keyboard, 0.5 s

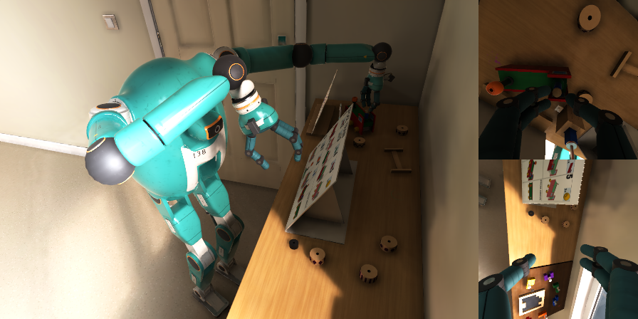R 41 507 625, 40 90 -16, 89 -43 -16, 68, tips 0 -43 145, 12 42 146, -12 41 147. L 463 772 1251, -6 100 4, 18 5 -98, 22, tips 0 20 146, 12 -19 147, -12 -19 147. Base. Camera 907, -7 62 78, 99 11 0

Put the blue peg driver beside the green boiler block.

L> a7 r38 w9 e7 l3
